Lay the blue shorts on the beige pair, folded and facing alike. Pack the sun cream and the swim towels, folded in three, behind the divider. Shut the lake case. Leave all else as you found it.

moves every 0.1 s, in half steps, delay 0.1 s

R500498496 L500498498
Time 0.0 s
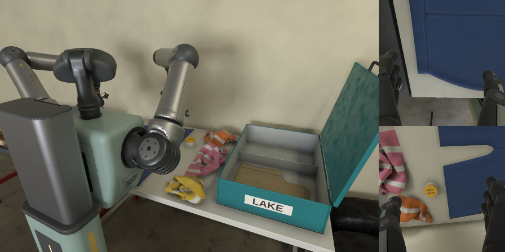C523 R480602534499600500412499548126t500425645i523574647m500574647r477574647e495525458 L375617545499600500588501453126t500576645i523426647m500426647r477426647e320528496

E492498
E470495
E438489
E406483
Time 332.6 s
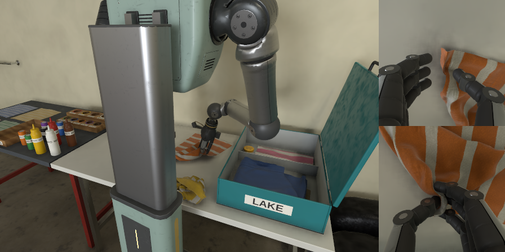C523 R517646510479596518541492591000t500492644i523497644m500507649r477493643e560576426 L468649506500600500534500594036t500528645i523475647m500473647r477475646e422532545

L500478497
L502474499
L507476508
L512480514
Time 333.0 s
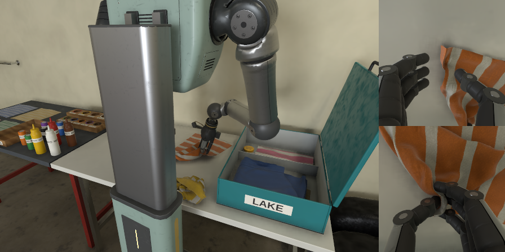C523 R517646510479596518541492591000t500492644i523497644m500507649r477493643e560576426 L468645507500600500535500594039t500529645i523472646m500472647r477472646e421530546

L518484521498502501500e518482511
L525486529498504501500
L527494534498506501500
L530502535498508501500
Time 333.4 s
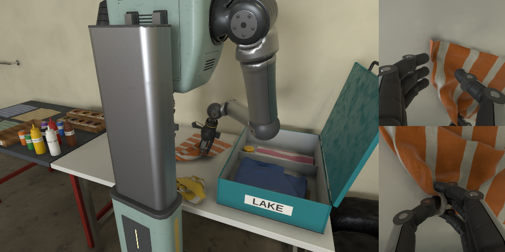C523 R517646510479596518541492591000t500492644i523497644m500507649r477493643e560577426 L473642512500600499536501593039t500529645i523472646m500472647r477472646e423526548

L530506535498510501500
L529506536498510501500
L525512531500508500500
L518518524500504500500
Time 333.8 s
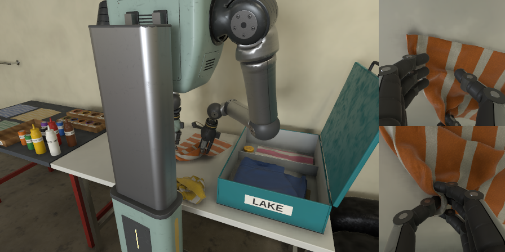C523 R517646510479596518541492591000t500492644i523497644m500507649r477493643e560577426 L479643521499600498543502590039t500529645i523472646m500472647r477472646e428525549

L512520516
L508518512
L504510505
hold
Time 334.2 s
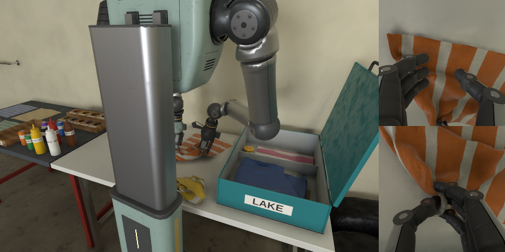C523 R517646510479596518541492591000t500492644i523497644m500507649r477493643e560577426 L481648525499600498544503590039t500529645i523472646m500472647r477472646e431527549

hold
L497504500500502500500
L496512501500504500500
L496518501500504500500
L497520503500504500500
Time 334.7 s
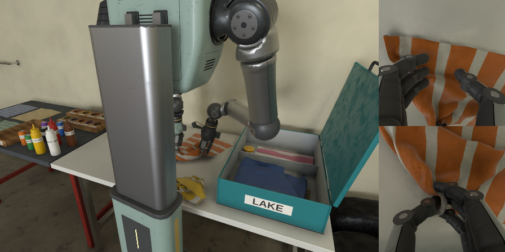C523 R517646510479596518541492591000t500492644i523497644m500507649r477493643e560577426 L481649525499600497545503589039t500529645i523472646m500472647r477472646e431527548

L497520503
L497518500
L499516498
L500512497
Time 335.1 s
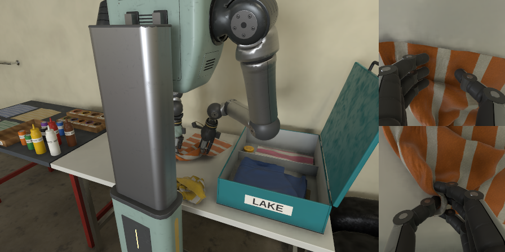C523 R517646510479596518541492591000t500492644i523497644m500507649r477493643e560577426 L480654526499600497547503588039t500529645i523472646m500472647r477472646e432530547

L500506497
hold
L499506496500502500500t500501501
R500498500 Lr500500501
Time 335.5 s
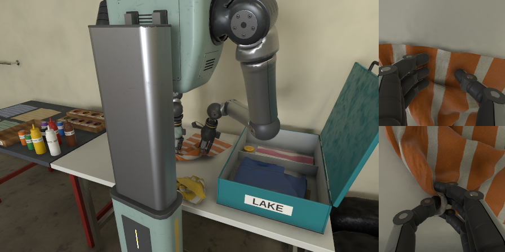C523 R517646510479596518541492591000t500492644i523497644m500507649r477493643e560576426 L480655526499600498547502588039t500529644i523472646m500472647r477472646e432530547

hold
Lt500500501i500501501m500501500r500500501
Lt500496500i500504500m500505500r500504500
Lr500505500
Lt500496500i500505500m500505500
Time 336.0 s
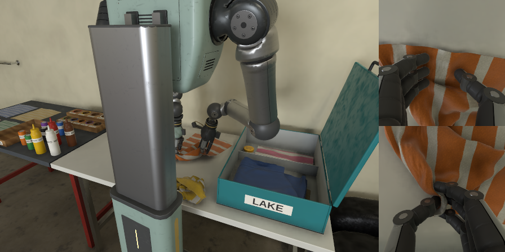C523 R517646510479596518541492591000t500492644i523497644m500507649r477493643e560576426 L480655526499600498547502588037t500529645i523473647m500474646r477473646e432530547

Lt500496500i500504500m500505500r500504500
Lt500496500i500504500m500505500r500504500
Lt500496500i500504500m500505500r500504500
Lt500496500i500504500m500505500r500504500
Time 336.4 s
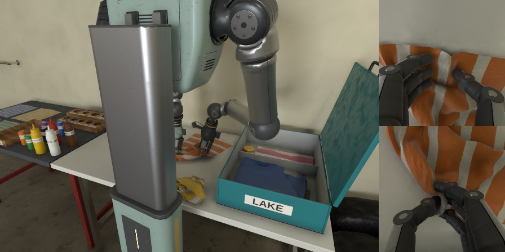C523 R517646510479596518541492591000t500492644i523497644m500507649r477493643e560576426 L481655526499600498547502588028t500525644i523478646m500480646r477478646e432530547

Li500504500m500505500r500504500
Lt500496500i500504500m500505500
Lt500497501i500504501m500505500r500504501
Lt500497501i500504501m500505500
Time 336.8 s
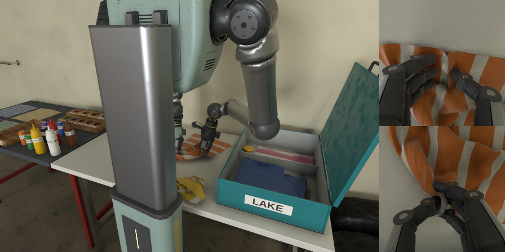C523 R517646510479596518541492591000t500492644i523497644m500507649r477493643e560576426 L481655526499600498547502588019t500522644i523482646m500485646r477482646e432531547

Lt500497500i500504500m500505500r500504500
L497506500t500496500i500505500m500505500r500505500
Lt500496500i500505500m500505500
Lm500505500r500504500
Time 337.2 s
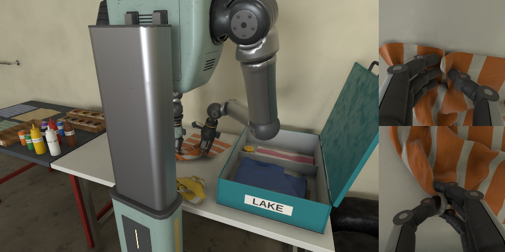C523 R517646510479596518541492591000t500492644i523497644m500507649r477493643e560576426 L481655526499600498548502588010t500518644i523487646m500490647r477486646e432530547

Lt500496500i500504500m500505500r500504500
Li500504500m500505500r500504500
Lt500496501i500504501m500505500r500504501
Li500504501m500505500r500504501
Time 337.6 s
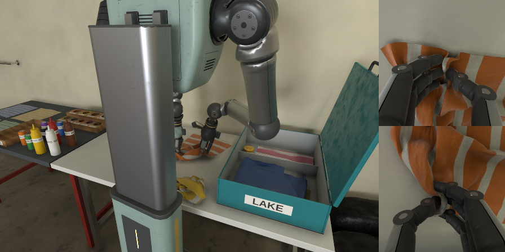C523 R517646510479596518541492591000t500492644i523497644m500507649r477493643e560576426 L481655526499600498548502588001t500515644i523493646m500495647r477491646e432530547

Lt500501500i500504500r500504500
Li500505500m500501499r500506500
Lr500506500
Lt500495499i500501499m500503499r500501499
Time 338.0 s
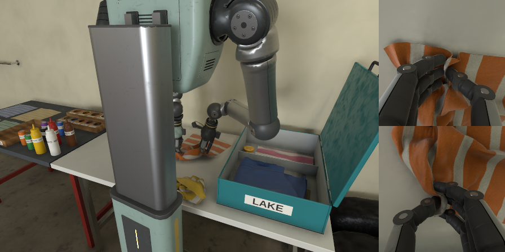C523 R517646510479596518541492591000t500492644i523497644m500507649r477493643e560576426 L481655525499600498548502588001t500515645i523497647m500497647r477495647e432530547

Lt500490497i500502498m500506498r500501498
Lt500486495i500504497m500509497r500503497
Lt500486495
hold
